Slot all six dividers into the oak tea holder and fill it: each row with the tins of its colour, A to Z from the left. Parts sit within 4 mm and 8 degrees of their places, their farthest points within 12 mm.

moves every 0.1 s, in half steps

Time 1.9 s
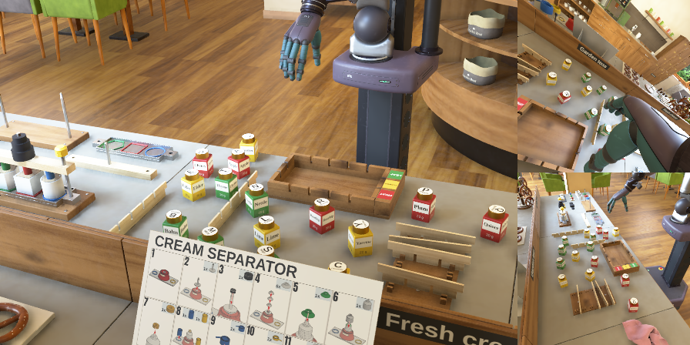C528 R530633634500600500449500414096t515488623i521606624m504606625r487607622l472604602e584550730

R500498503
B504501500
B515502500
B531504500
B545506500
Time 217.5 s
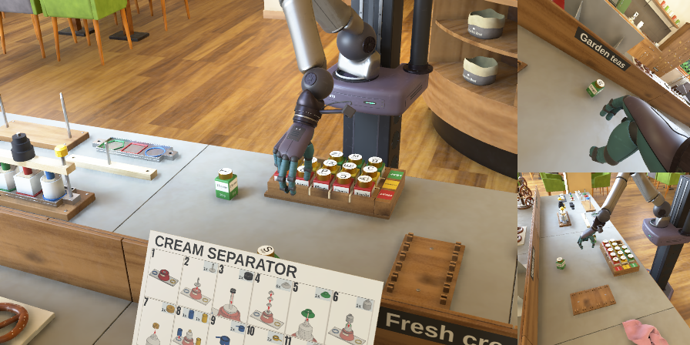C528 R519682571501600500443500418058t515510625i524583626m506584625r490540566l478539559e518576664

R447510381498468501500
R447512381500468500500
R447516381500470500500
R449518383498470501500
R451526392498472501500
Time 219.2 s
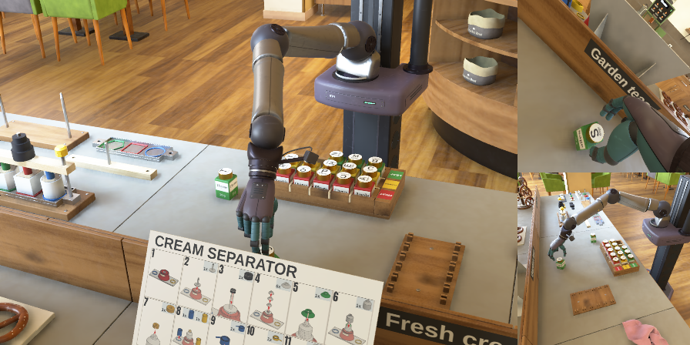C528 R500693530500600500476500403058t515510625i524583626m506584625r490540566l478539559e507618643

hold
hold
R498512501499498498500t500505500i500496500m500495500
R496528501
R496534501i500496500m500495500
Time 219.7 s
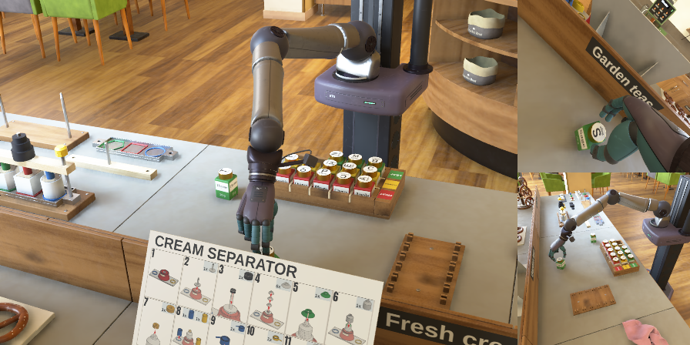C528 R500695530500600500477500403052t515513625i524580626m506580625r490540566l478539559e506619643

R498528501t500504500i500495500m500495500
R501516502t500504500i500495500m500495500
Rt500504500i500494500m500495500
Rt500504500i500494500m500495500
Rt500505500i500494500m500495500
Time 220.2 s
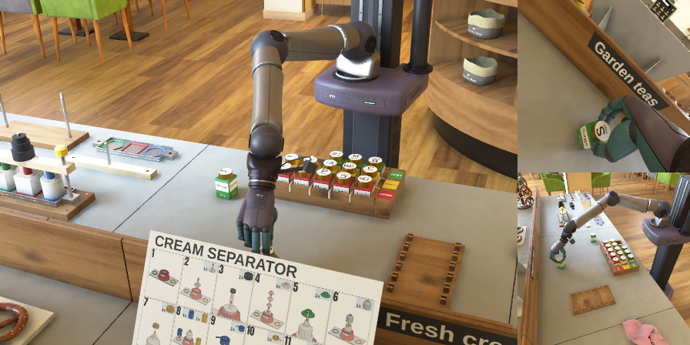C528 R500699529501600500477500403037t515519625i524572626m506571625r490540566l478539559e506622642

R498500501t500505500i500494500m500495500
Rt500506500i500499500m500495500
R500500503t500503499i500498499m500499499
R500498503t500508498i499496499m500498499r500500499l500500499
R500492503t501513497i499493498m500495498r500500497l501500497
R500482503t501516497i499492498m500493498
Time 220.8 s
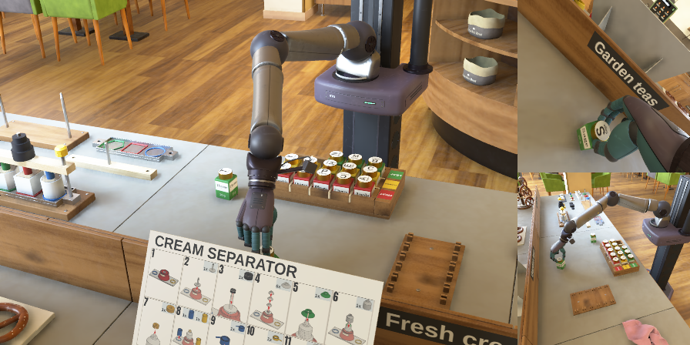C528 R499699529501600500477500403031t515522624i524568625m506569625r490540564l479539557e506622642

R502462506t501515497r500500497l501501497
R505446515498502501500m500493498r500500497
R513432539498508501500l500500498
R522428568500516500500r500500497l500500498
R532436594500522500500e506376561
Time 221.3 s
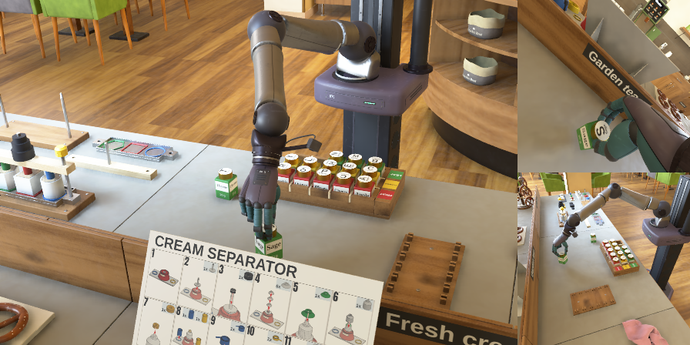C528 R501688535500600499473499404031t515523624i524568625m506568625r490540560l479540554e505610648

R536446609500526500500r500501497l500501498
R539458618500528500500
R540466622502530499500
R538470623502530499500r499501499l500501498
R540472622502530499500
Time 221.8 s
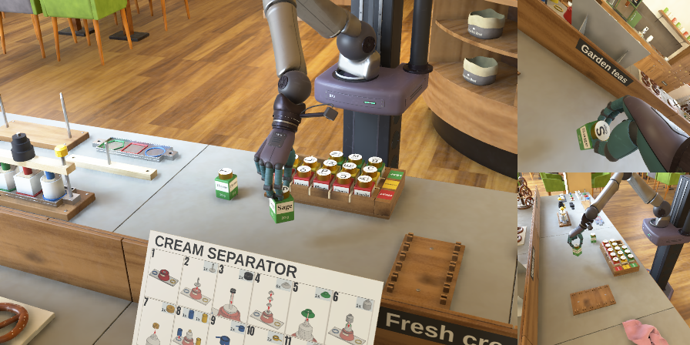C528 R509679560500600499454499411031t515523624i524568625m506568625r490541557l478541552e512583663

R540474622503530500500
R541478623503532500500r500502499
R541480623502532499500
R541480623500530500500
R541482623500530500500
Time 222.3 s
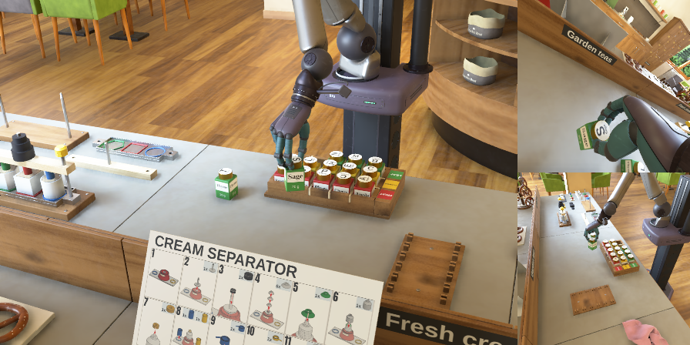C528 R519674589500600499433499426031t515523624i524568625m506568625r490543556l478542551e526564676

R541484623501530502500
R543486622502530499500
R543488622502530499500
R541490623502530499500
R541494623503530500500
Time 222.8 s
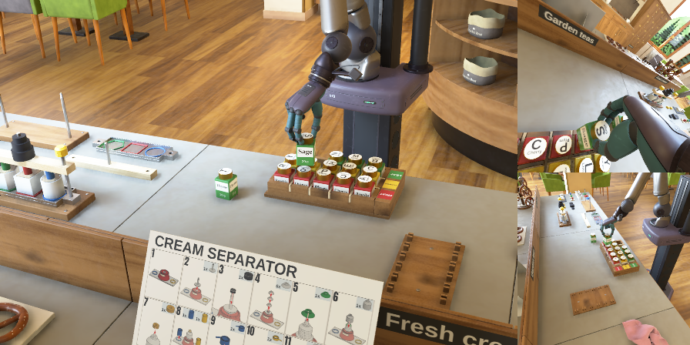C528 R527671613500600499419499442031t515523624i524568625m506568625r490543556l478542551e547552690

R541500623501530502500
R541510621500530500500
R538524608500526500500
R529538589502522499500
R517546556502514499500
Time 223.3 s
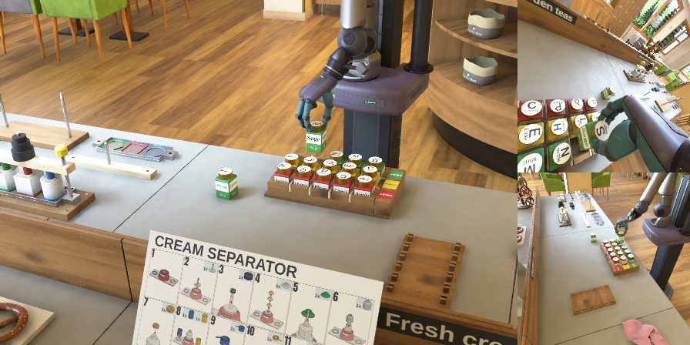C528 R536675640499600499408499462031t515523624i524568625m506568625r490543556l478542551e568549699

R508546527502508499500
R502534509
hold
R500504500
hold
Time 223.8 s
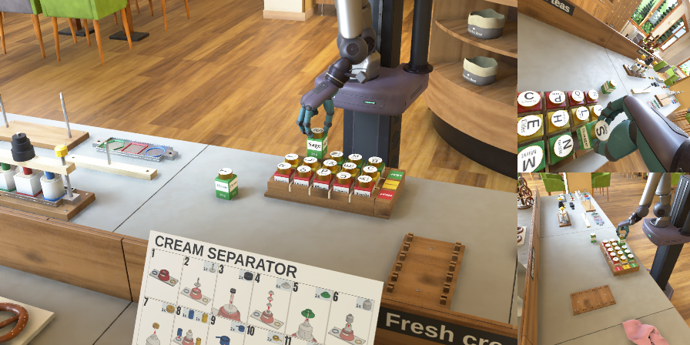C528 R537681642499600500407499464031t515523624i524568625m506568625r490543556l478542551e556550692

hold
hold
hold
R498500501
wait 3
R498510501e470508489
R498522501502500499500
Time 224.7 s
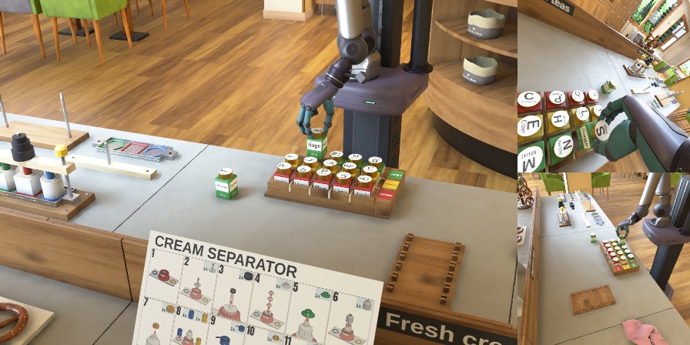C528 R536681641499600500407499463031t515523624i524568625m506568625r490543556l478542551e554551692

R498530501
R500532500
R500534500
R501538502
R501544502
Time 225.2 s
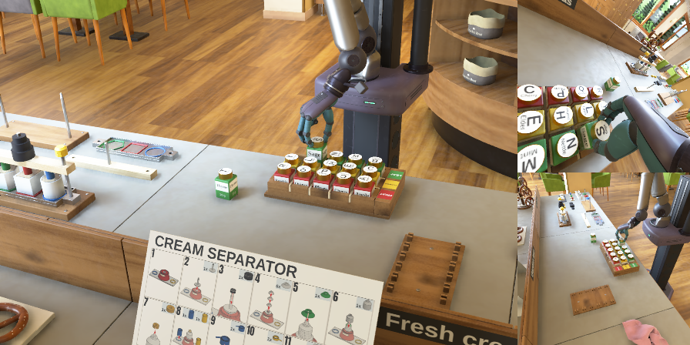C528 R536688641500600501407500463031t515523624i524568625m506568625r490543556l478542551e539557682

R501546502
R500542503
R500530503
R500516503
hold
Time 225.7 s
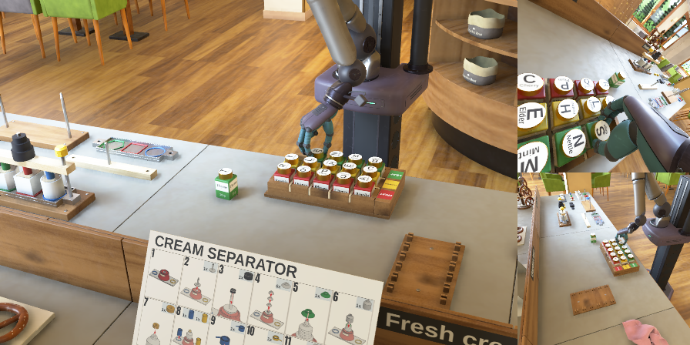C528 R536697641500600501407500463031t515523624i524568625m506568625r490543556l478542551e528566671

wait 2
Rt501507499i500496500m500496499
R500498500t499500500i500499500m500499500
R500496500t500498500i500502500m500502500
R500492500t500496500i500505500m500504500
R500484503t500491500i500512500m500512500r500499502l500499501
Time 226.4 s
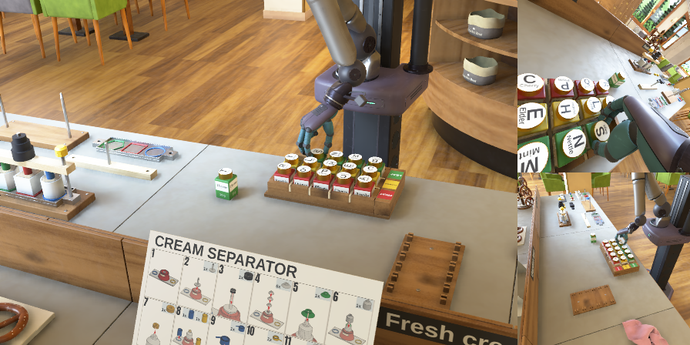C528 R536696641500600501407500463036t515520625i524570626m506571625r490543556l478542551e528565671

R500476503t500489500i500513500m500513500r500496504l501498505e523474536
R493464501t500493500r500499505l500499504e540460555
R480454496r500499503l501498504
R451450487499502498500r500501504l500499504
R422454478l501499504
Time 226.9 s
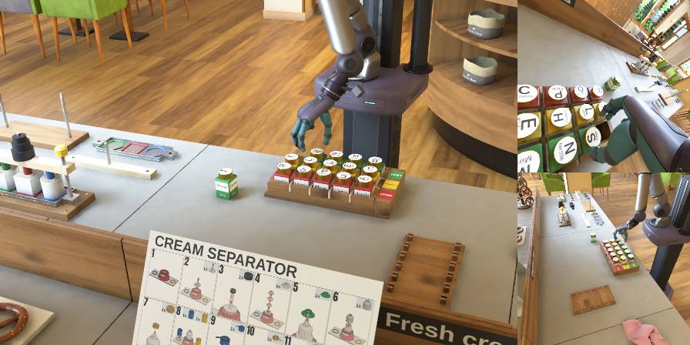C528 R533689640500600501407500464058t515510625i524583626m506584625r490541562l479539556e538557683

R397466470500504500500r500501503
R383478466498506501500r500500502
R379488465498506501500l500500501
R376494464498506501500r500499501
R378498466r500499501e439526500
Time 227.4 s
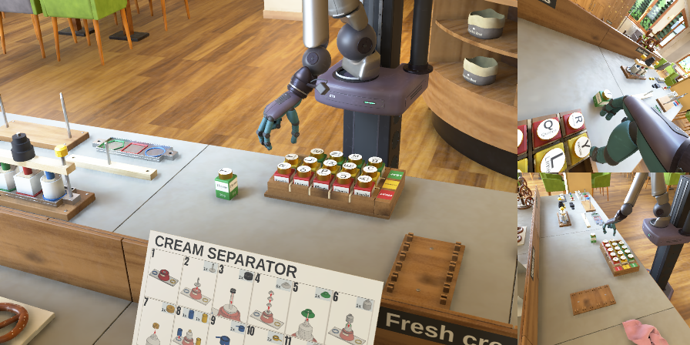C528 R509684633500600500406500467058t515510625i524583626m506584625r490541565l479539560e537556689

R378502466500506500500e434532497
R378508466500506500500
R382514465498506501500
R390524468498504501500
R404532472498504501500
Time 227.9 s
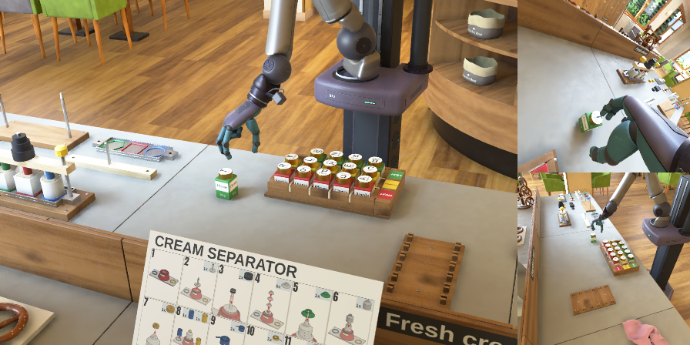C528 R482686625501600500404501471058t515510625i524583626m506584625r490540566l479539560e522564687

R432538480
R461538489
R486526496
hold
R500502500
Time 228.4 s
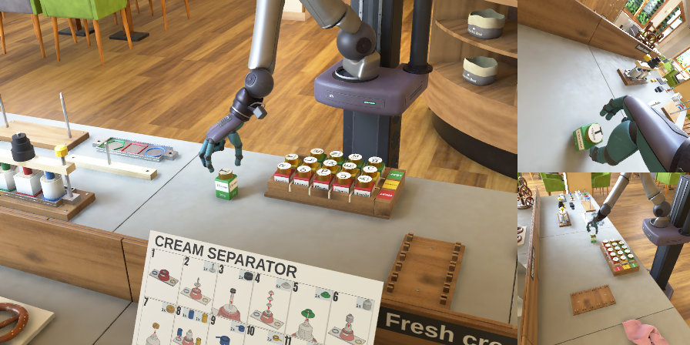C528 R472693622500600500404500472058t515510625i524583626m506584625r490540566l479539560e514571684

hold
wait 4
R504498502
hold
hold
hold
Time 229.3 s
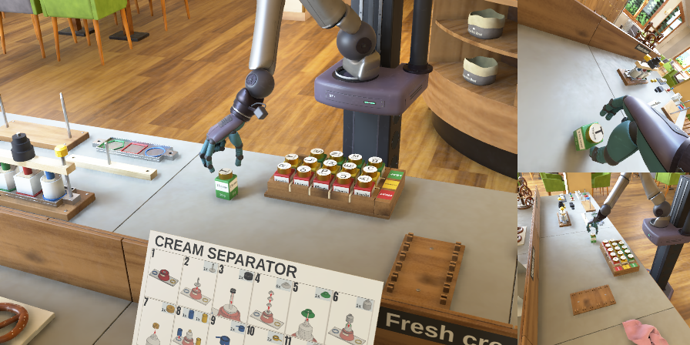C528 R473693622500600500404500472058t515510625i524583626m506584625r490540566l479539560e514571684

R500512500500502500500t500505500i500495500m500495500
R500526500
R500534500i500495500m500495500
R500528503t500504500i500495500m500495500
R500518503t500504500i500494500m500495500
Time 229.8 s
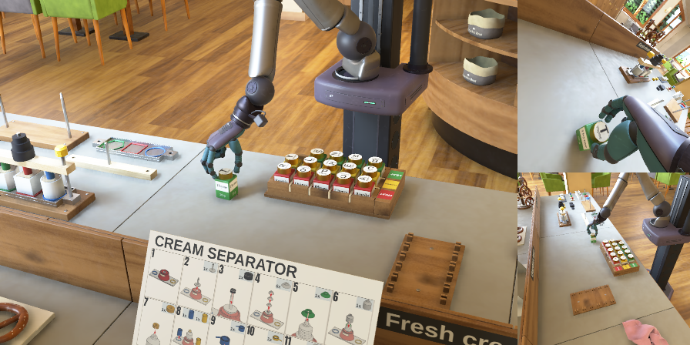C528 R473699622500600500404500473045t515516625i524576626m506576626r490540566l479539560e511575682

Rt500504500i500494500m500495500
R501502502t500504500i500494500m500495500
Rt500505500i500494500m500495500
Rt500505500i500494500m500495500
Rt500501500i499499500m500494500
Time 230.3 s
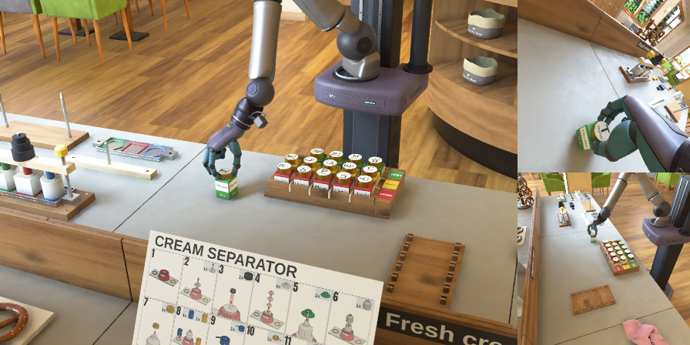C528 R472699622500600500404500473034t515520625i525569626m506569626r490540566l479539560e510575682

Rm500494500
R501498502t501506499i499495499m500498499
R501492502t501513497i500493498m500497498r500500498l500501498
R504482502t501516496i500492498m500496497r500500497l501500497e508492509
R505462503t500512498i499494499m500496498r500500497l501501497e520478514
R512444508m500495498r500500497l501501497e537462521
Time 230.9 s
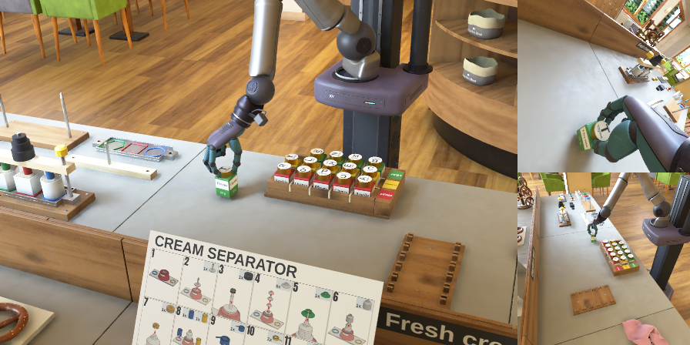C528 R473698622500600500404500473031t515522624i524567625m507568625r490540564l479539557e511574683

R534428518500498500500t501511498r500500497e559444528
R560420530500496500500t502512498i499493498r500500497l500500498
R585422543501494502500t502514497i499492498m499494498r500500497l500500498
R599428549t502515497m499493498l500500498
R607436553500494500500t502516497i499492498r500501497l500501498
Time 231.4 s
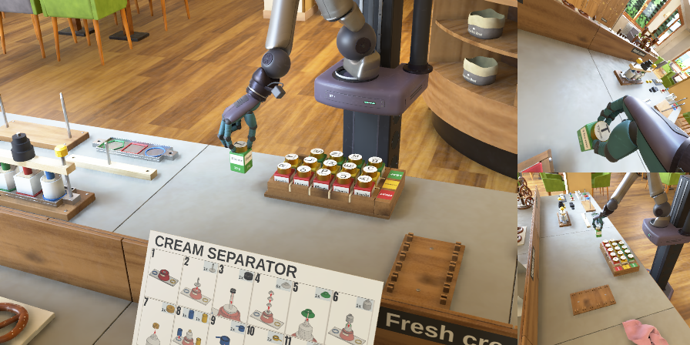C528 R484682627500600500404500471031t515522624i524567626m506568625r490540559l479540554e530559691

R608442554500494500500l500501498
R611450555500494500500
R612458556500494500500r499501499l500501499
R614472558502494499500
R610490556502494499500
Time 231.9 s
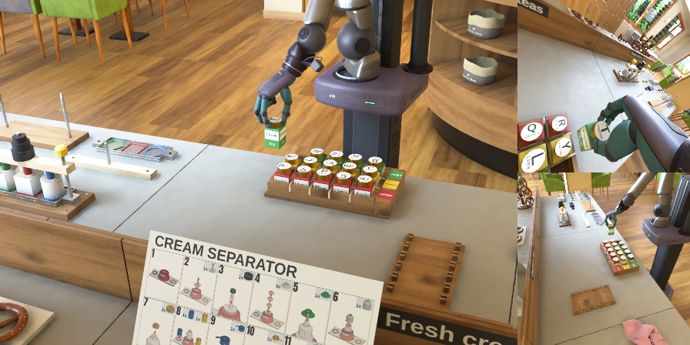C528 R510670640499600500406499466031t515522624i524567626m506568625r490542556l478542551e564549699

R590522546i499491498r500502499
R566550533
R536562519500498497500t501513497i499492498m500495498
R515556505t501511498i499493498m500496499
R503536500
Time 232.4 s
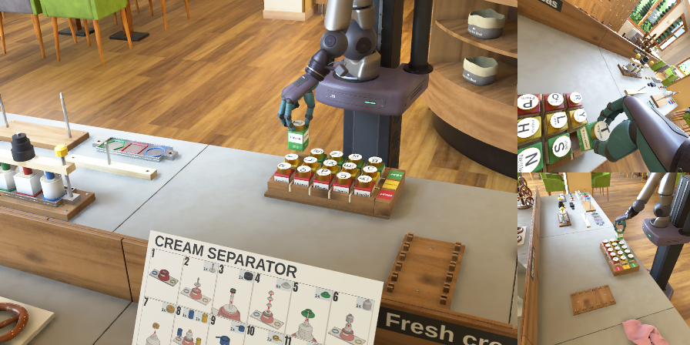C528 R524678647499600501407500464031t515521624i524567626m506568625r490543556l478542551e563549698

Re447506491
hold
hold
hold
R498512501497500500500
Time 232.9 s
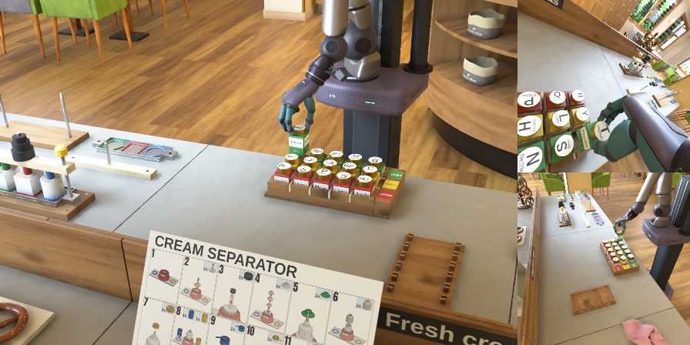C528 R524681647500600500407500464031t515521624i524567626m506568625r490543556l478542551e557550697

R498524501494500500500
R498532501
R498532501
R500534500498498501500
R501538502
